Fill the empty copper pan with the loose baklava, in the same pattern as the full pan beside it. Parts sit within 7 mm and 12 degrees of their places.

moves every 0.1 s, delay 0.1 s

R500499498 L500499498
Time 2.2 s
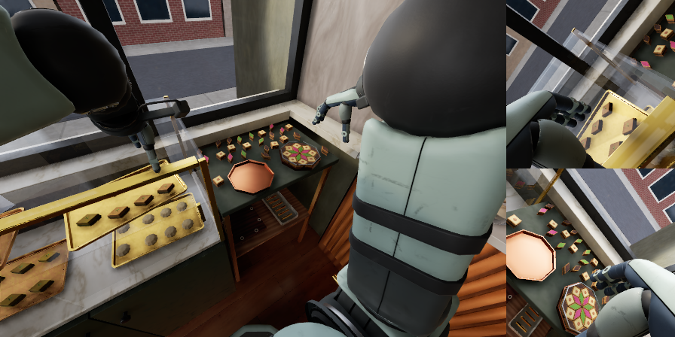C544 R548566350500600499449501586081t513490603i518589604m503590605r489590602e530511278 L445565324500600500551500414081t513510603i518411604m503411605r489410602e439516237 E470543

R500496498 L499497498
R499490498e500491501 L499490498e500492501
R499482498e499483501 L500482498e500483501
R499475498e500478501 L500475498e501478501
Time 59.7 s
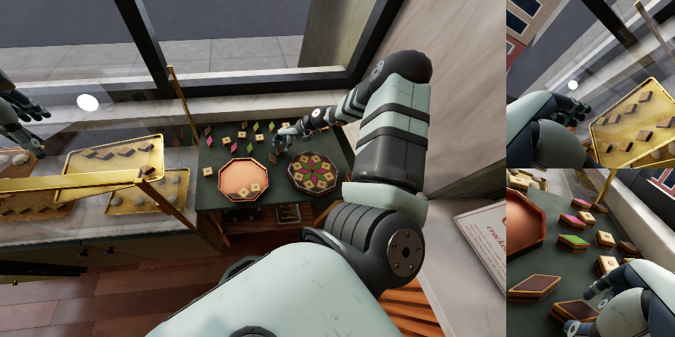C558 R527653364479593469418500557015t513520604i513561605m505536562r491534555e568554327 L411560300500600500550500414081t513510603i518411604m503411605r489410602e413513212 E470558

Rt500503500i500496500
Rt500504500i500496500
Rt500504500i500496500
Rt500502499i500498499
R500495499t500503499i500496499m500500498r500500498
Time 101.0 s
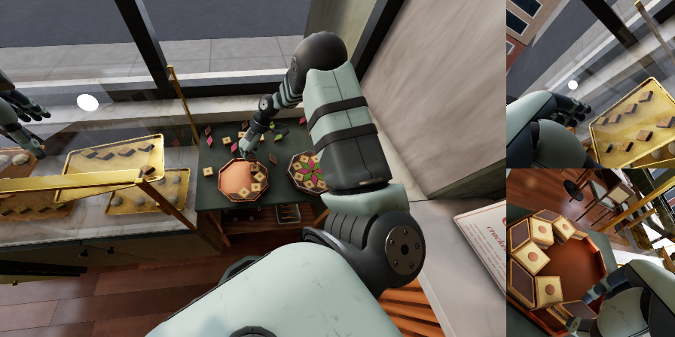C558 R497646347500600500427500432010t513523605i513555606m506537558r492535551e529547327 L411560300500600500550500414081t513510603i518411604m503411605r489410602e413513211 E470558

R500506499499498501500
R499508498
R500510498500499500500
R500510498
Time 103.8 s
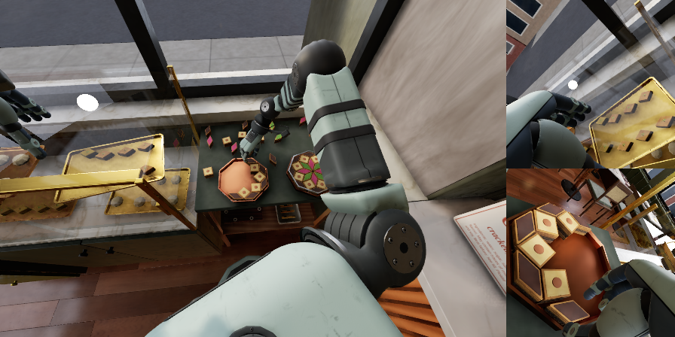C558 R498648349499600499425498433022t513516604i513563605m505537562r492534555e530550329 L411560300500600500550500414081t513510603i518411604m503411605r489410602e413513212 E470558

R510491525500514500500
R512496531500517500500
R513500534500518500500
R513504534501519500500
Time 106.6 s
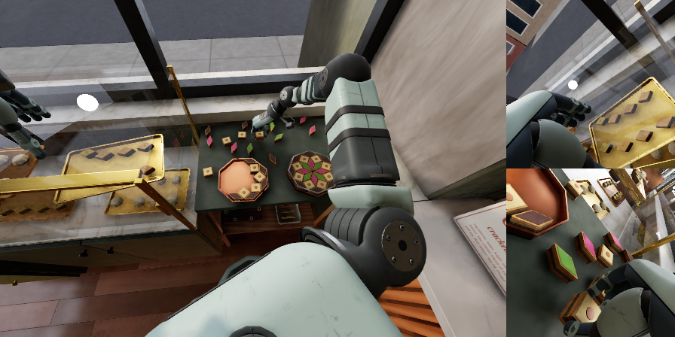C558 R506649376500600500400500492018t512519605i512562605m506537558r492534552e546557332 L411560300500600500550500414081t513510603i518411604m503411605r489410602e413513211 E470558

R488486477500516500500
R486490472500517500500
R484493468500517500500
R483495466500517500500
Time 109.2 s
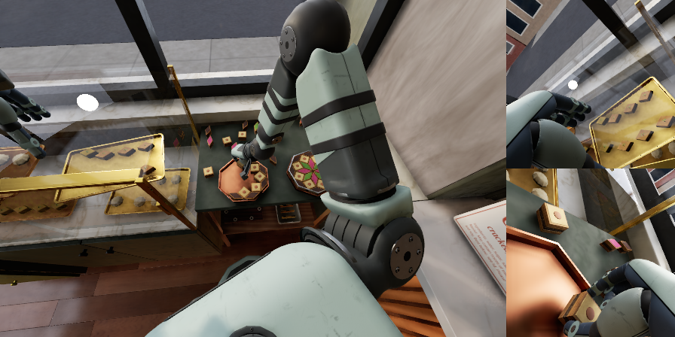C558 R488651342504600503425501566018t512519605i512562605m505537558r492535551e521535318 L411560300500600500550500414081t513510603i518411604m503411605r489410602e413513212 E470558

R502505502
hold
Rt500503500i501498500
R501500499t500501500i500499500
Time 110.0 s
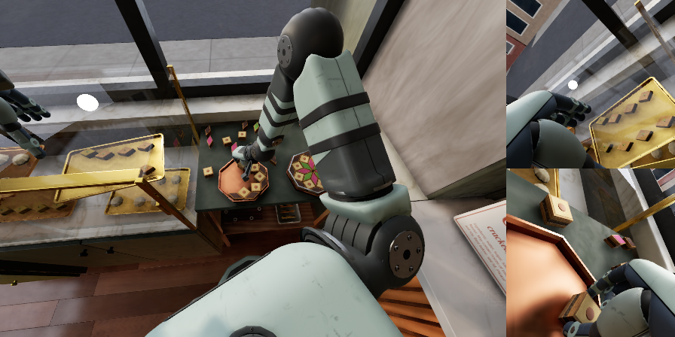C558 R489654343504600503425501566020t512518605i512563605m505537558r492535551e521537319 L411560300500600500550500414081t513510603i518411604m503411605r489410602e413513212 E470558

Rt500496500i500503500
Rt500497500i500503500
Rt500496500i500502500m500500502r500500502
Ri500499500m500500503r500499503
Ri500499500m500500504
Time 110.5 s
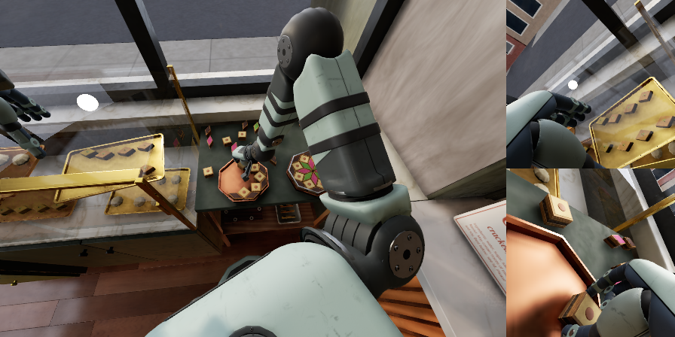C558 R489654343504600503425501566024t512514605i512566605m505537558r492535552e521537319 L411560300500600500550500414081t513510603i518411604m503411605r489410602e413513212 E470558

Rr500500502
Rr500500501
Rm500500501r500500501
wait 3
R501499500
hold
hold
R501500499
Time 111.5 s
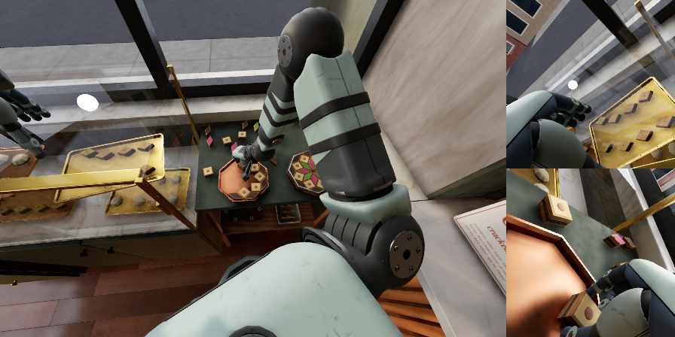C558 R489654343504600503425501566025t512513605i512565605m505537562r492534555e521537319 L411560300500600500550500414081t513510603i518411604m503411605r489410602e413513212 E470558

hold
R501498499
R501491499
R501484500t500503500i500498500
R501481506501500499500t501504499i501497499
R501482515502500499500t501506499i501495499m500500498r500500498
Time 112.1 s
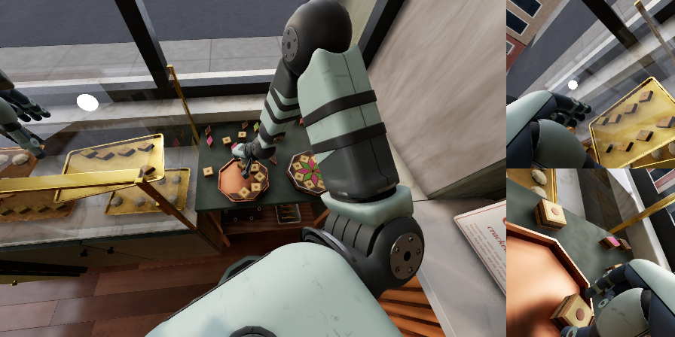C558 R489650343504600503425501566024t512514605i512564605m505537562r492534555e522534318 L411560300500600500550500414081t513510603i518411604m503411605r489410602e413513212 E470558

R501486527503499497500t500502500i500499500m499500500r500500501
R501490538505499496500t500503500i500497500m500500499r500500499
R501494546506499495500t500498501i500501501m500500501r500500501
R502498551506499495500t500498500i500501500
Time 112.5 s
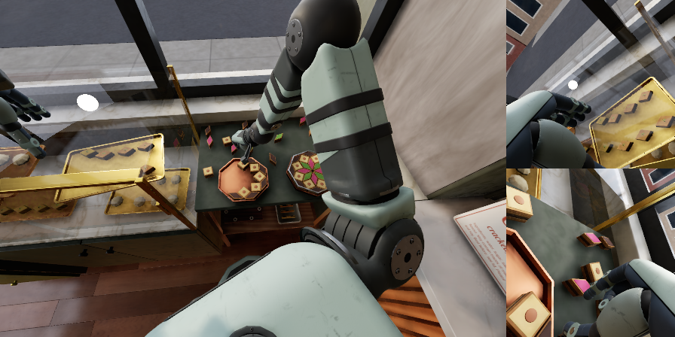C558 R489645357509599509424501565018t513518604i513561605m505537561r492534555e523532316 L411560300500600500550500414081t513510603i518411604m503411605r489410602e413513212 E470558

R502500552506499495500t500498500
R502501552507499495500
R502504551507499495500
R502506547507498496500
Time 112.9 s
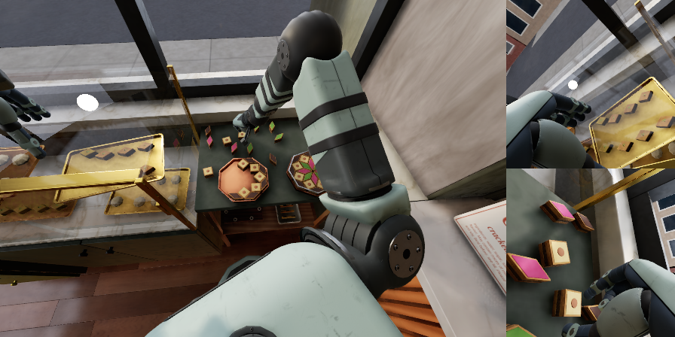C558 R490645379516597518423501564021t513516605i513562605m505537562r492534555e521538320 L411560300500600500550500414081t513510603i518411604m503411605r489410602e413513212 E470558

R502507540507498496500
R501506531507499495500
R500505520505499496500
R500503511504499498500
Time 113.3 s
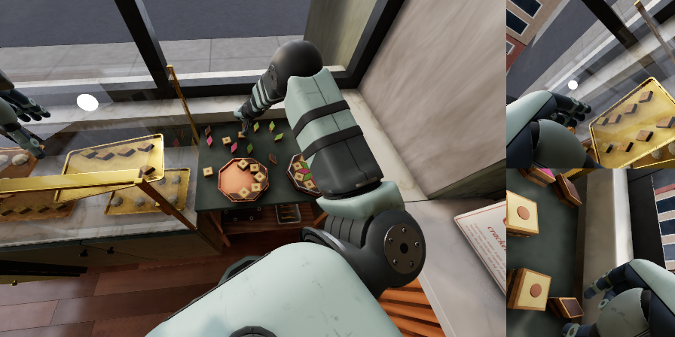C558 R490649395522594527421501562021t513516605i513563605m505537562r492534555e519549324 L411560300500600500550500414081t513510603i518411604m503411605r489410602e413513211 E470558

R501501504
hold
hold
hold
R499507500
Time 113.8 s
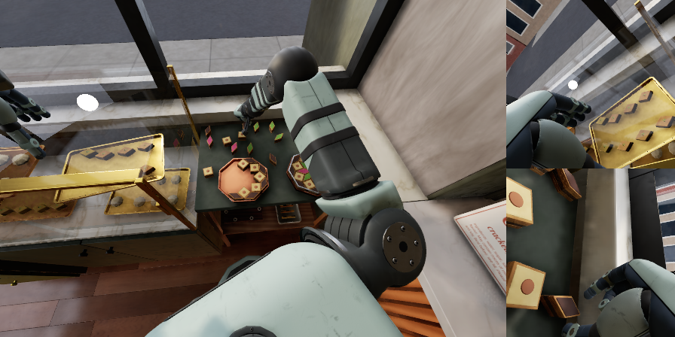C558 R490649398523593529421500561021t513516605i513563605m505537562r492534555e518552325 L411560300500600500550500414081t513510603i518411604m503411605r489410602e413513211 E470558

R498514501t500502500i500499500
R499513501t500506500i500496500
R500507500
Rt500505500
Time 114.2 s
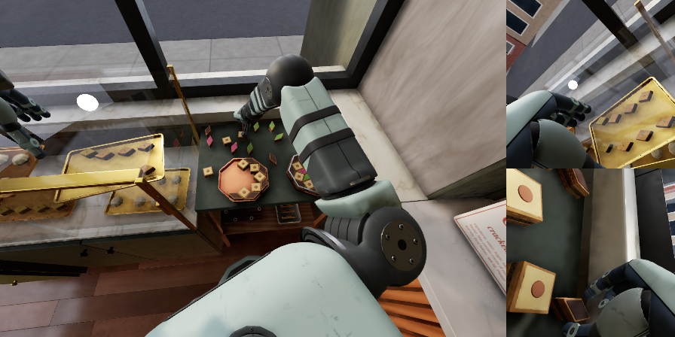C558 R490654398523593529421500561019t513518605i513562605m505537562r492534555e517555326 L411560300500600500550500414081t513510603i518411604m503411605r489410602e413513211 E470558

Rt500504500i500497500
Rt500504500i500497500
Rt500504500i500496500
Rt500500499i499500500
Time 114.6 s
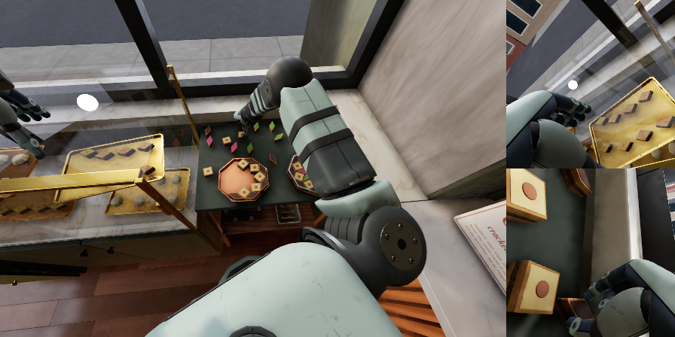C558 R490655398522593529421500561012t513523605i513558605m505537562r492534555e517556326 L411560300500600500550500414081t513510603i518411604m503411605r489410602e413513211 E470558

R500495499t500503499i500497499m500500499r500500499
R500490499m500500498r500500498
R500483497501502499500t500504499i500496499m500500497
R500479492500505499500r500500498
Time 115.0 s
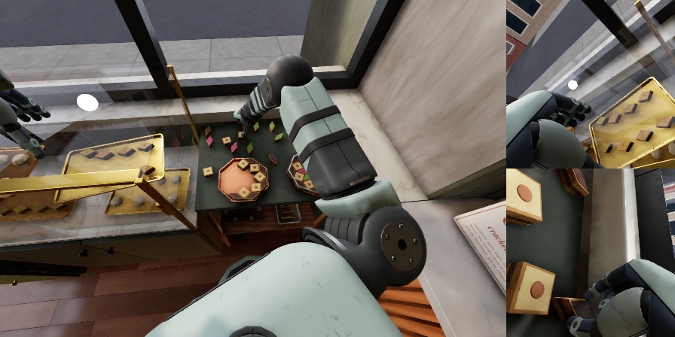C558 R489653398522593529421500561010t513524604i513557605m505537561r492534555e517555326 L411560300500600500550500414081t513510603i518411604m503411605r489410602e413513211 E470558

R497478485500509500500m500500497r500500498
R496481478500513501500
R494486468500515501500i501497500r500501498
R493491460500516500500
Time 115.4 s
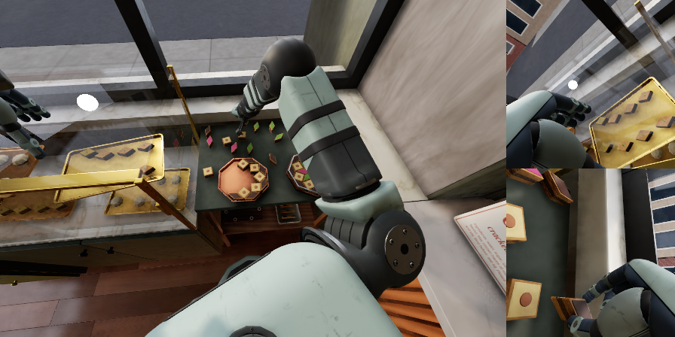C558 R489645393526593527429500571010t513524604i512557605m505537558r492534552e514546321 L411560300500600500550500414081t513510603i518411604m503411605r489410602e413513211 E470558

R492495455500517500500
R492497454500517500500
R491498452500517500500
R492499453500516500500e478496479
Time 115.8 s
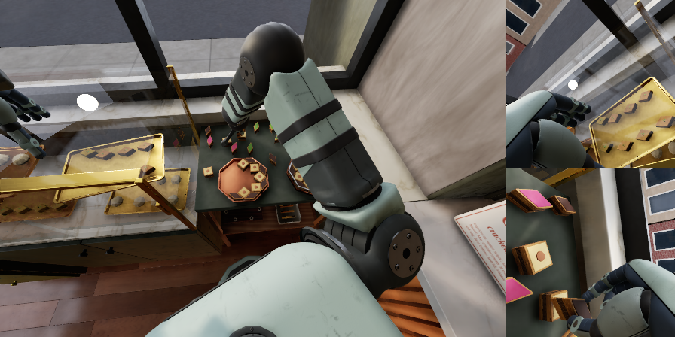C558 R486642375532593519448500585010t513525604i513557605m505537557r492535551e506538312 L411560300500600500550500414081t513510603i518411604m503411605r489410602e413513212 E470558

R493501454500517500500e484500486
R494503457500517500500e490505494
R495506464500517500500e491510499
R497506472500516500500e492513503
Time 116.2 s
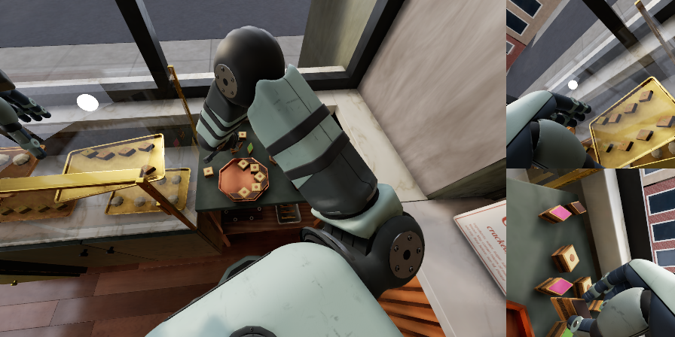C558 R483643356536593512470500595010t513525604i513557605m505537557r492535551e499538305 L411560300501600500550500414081t513510603i518411604m503411605r489410602e414513212 E470558

R498506481500514500500e494513504
R500505488500510500500e496511504
R501502494500505500500
R501500498500502500500
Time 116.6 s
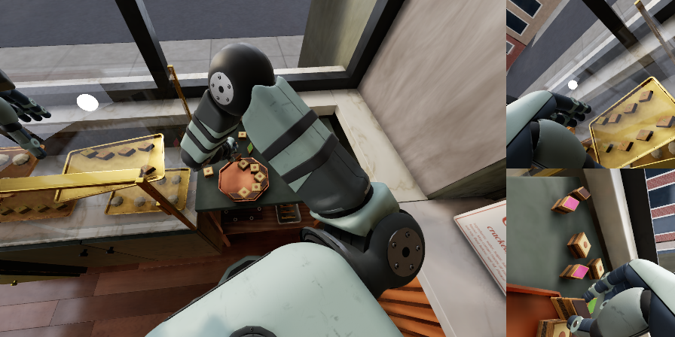C558 R482646347538593505489500599010t513525604i513557605m505537557r492535551e497542306 L411560300501600500550500414081t513510603i518411604m503411605r489410602e414513212 E470558

hold
hold
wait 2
R501499500
R502499501
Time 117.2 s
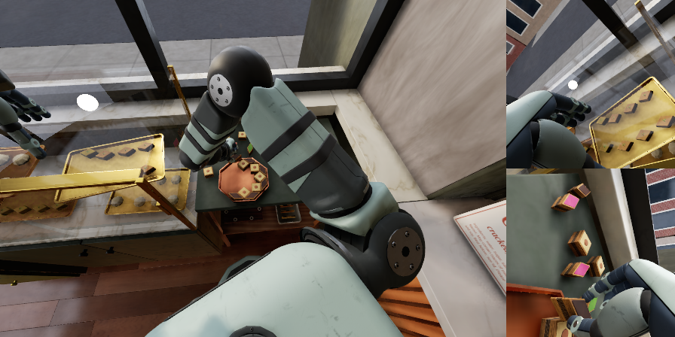C558 R482646346538593504491500600010t513525604i513557605m505537557r492535551e496543306 L411560300501600500550500414081t513510603i518411604m503411605r489410602e413513212 E470558

hold
hold
R501500499
hold
R500500499501500499500
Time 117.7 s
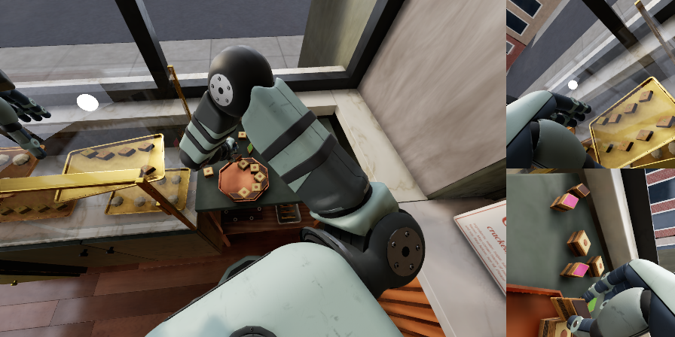C558 R482646347538593504491500600010t513525604i513557605m505537557r492535551e496543306 L411560300501600500550500414081t513510603i518411604m503411605r489410602e413513212 E470558

R499500498504499495500e493511500
R499502498505499494500
R499504499
R501505499e498508503
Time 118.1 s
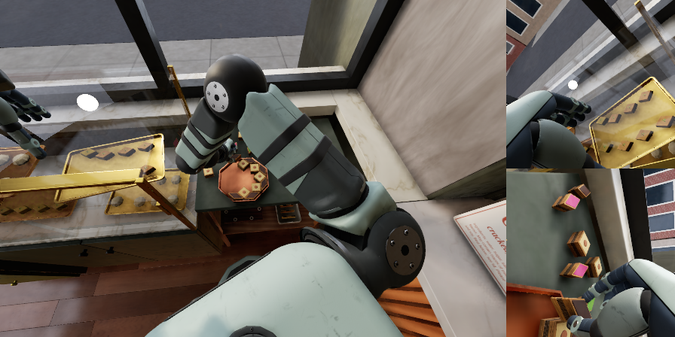C558 R481646347542590508490496599010t513525604i513557605m505537557r492535551e494546306 L411560300500600500550500414081t513510603i518411604m503411605r489410602e413513212 E470558

R502507498500499500500e501509507
R503509498e501512508
R502511499500499500500e501513508
R502510500500500500500e500512506
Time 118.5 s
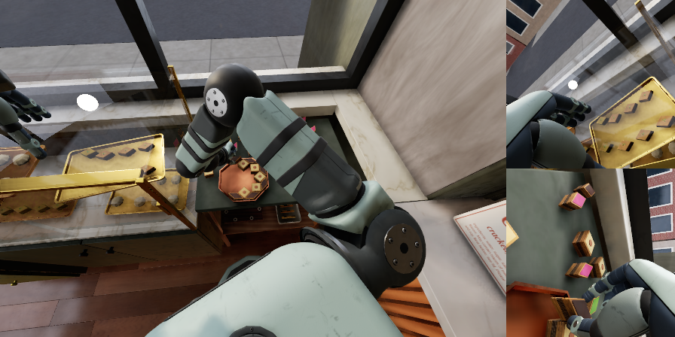C558 R481650346543590509489495599010t513525604i513557605m505537557r492535551e494550308 L411560300501600500550500414081t513510603i518411604m503411605r489410602e413513212 E470558

R502507501500503500500
R502505502500504500500
R502503501500503500500
Rt500501500i500498500
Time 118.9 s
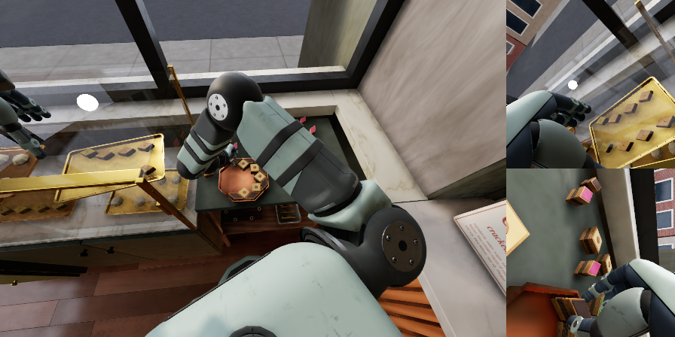C558 R481653347544590507492496600010t513525604i513557605m505537557r492535551e493553309 L411560300501600500550500414081t513510603i518411604m503411605r489410602e414513212 E470558

R502500500t500501500i500499500
Rt500499500i500501500
Rt500499500
Rt500499500i500501500
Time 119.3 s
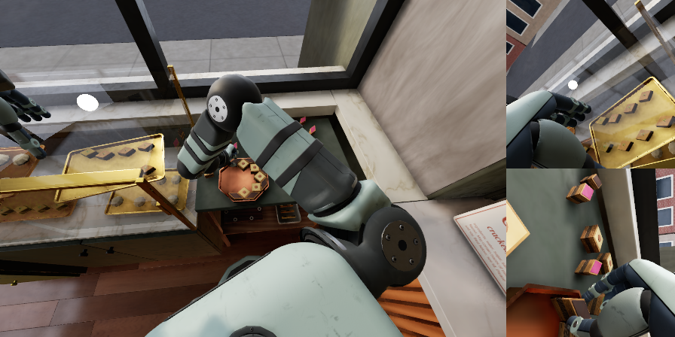C558 R482654347544590507493496600011t513524604i513558606m505537557r492535551e493554309 L411560300501600500550500414081t513510603i518411604m503411605r489410602e413513212 E470558

Rt500498500i500502500
Ri500502500
Rt500497500m500500501r500500501
Rt500497500m500500503r500499503
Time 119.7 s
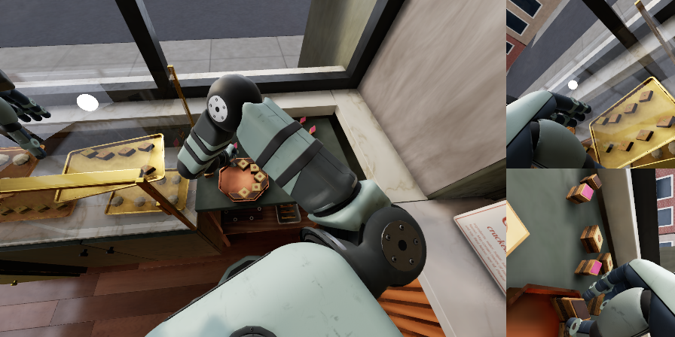C558 R482654347544590507493496600014t513522604i513560606m505537557r492535551e493554309 L411560300501600500550500414081t513510603i518411604m503411605r489410602e414513212 E470558

Rm500500504
Rt500498500r500499503
Rm500500502r500500502
hold
Rm500500501
hold
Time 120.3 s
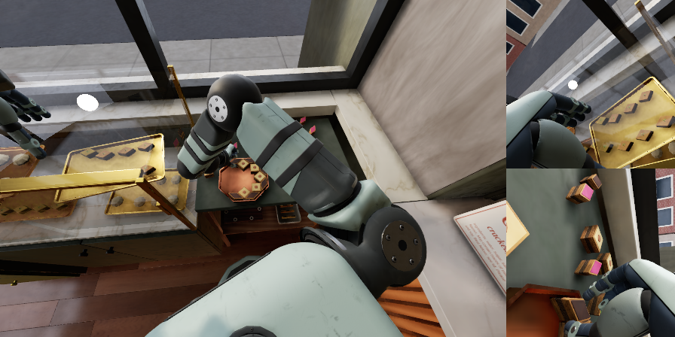C558 R482654347544590507493496600017t512519604i513561606m505537562r492534555e493554309 L411560300501600500550500414081t513510603i518411604m503411605r489410602e414513212 E470558

R501496499
R501491499
R500486503500500501500t500496500i499503500
R498484509499498503500t500492500i499507500
R494485518499495507500
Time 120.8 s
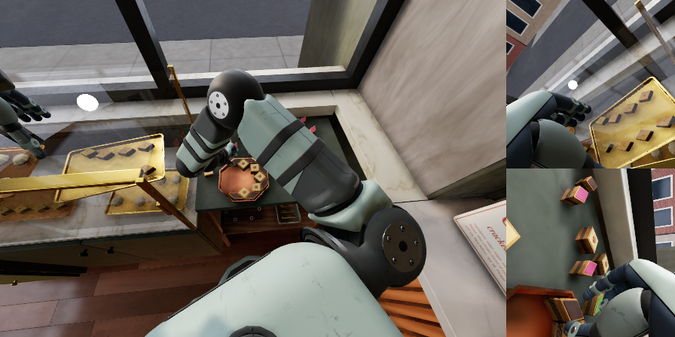C558 R481650348543590507493495600018t512518604i513561606m505537562r492534555e494551309 L411560300501600500550500414081t513510603i518411604m503411605r489410602e414513212 E470558

R491489528498492511500
R489494536497490514500i500502500
R488501541495489516500
R489506538495489516500
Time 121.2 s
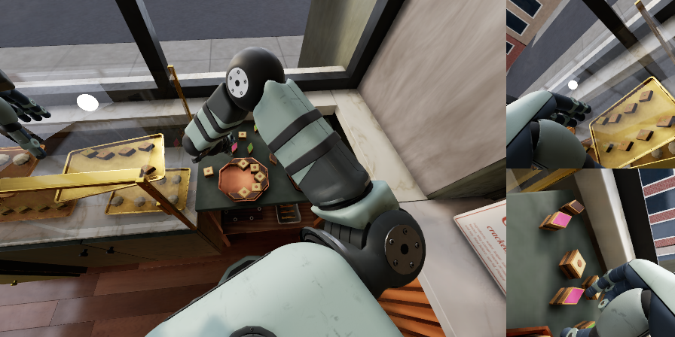C558 R477646359529595508483497599028t512511604i512567606m505537562r492534555e503546315 L411560300501600500550500414081t513510603i518411604m503411605r489410602e414513212 E470558

R491507532495489516500
R493506524495490514500
R497504515496492511500
R499503507497495508500
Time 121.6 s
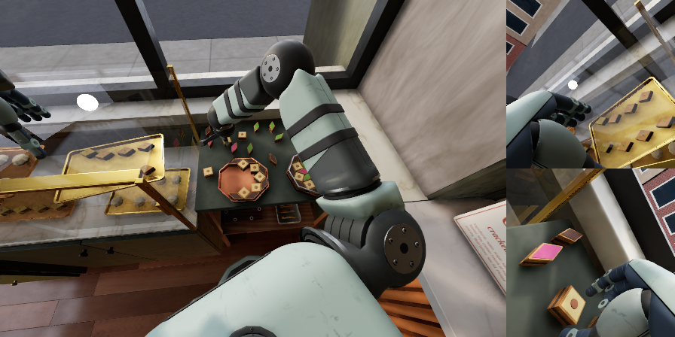C558 R471649372507600503469499595029t512511604i512568606m505537562r492534555e516548323 L411560300500600500550500414081t513510603i518411604m503411605r489410602e413513211 E470558

hold
R500500499500499501500
hold
hold
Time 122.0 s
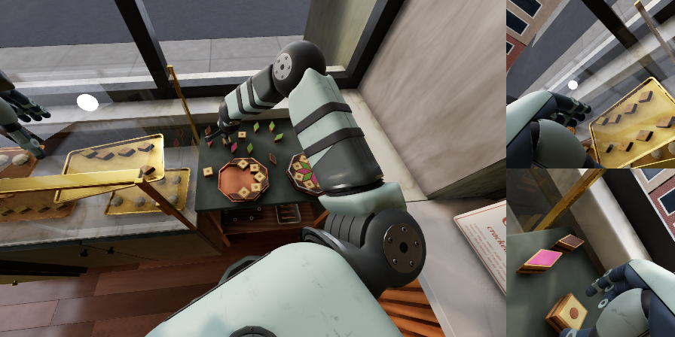C558 R470650374500600501464499593029t512511604i512568606m505537562r492534555e520550325 L411560300500600500550500414081t513510603i518411604m503411605r489410602e413513211 E470558

R499502500
R498505501499499500500
R498511500
R500514500t500502501i500498500
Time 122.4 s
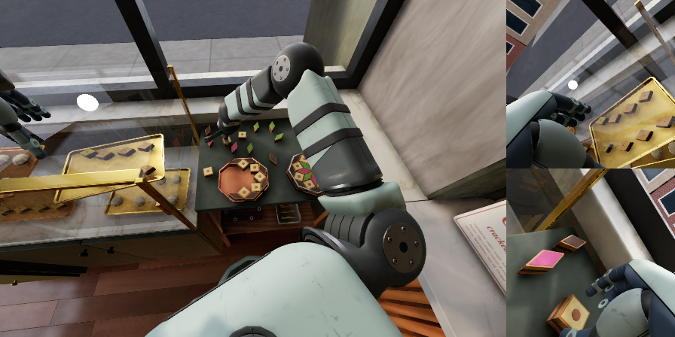C558 R469651374500600500463500593029t512511604i512568606m505537562r492534555e520551326 L411560300500600500550500414081t513510603i518411604m503411605r489410602e413513212 E470558

R500512499t500506500i500495500
R501507499i500495500
Rt500505500i500494500
R501500499t500504500i500494500
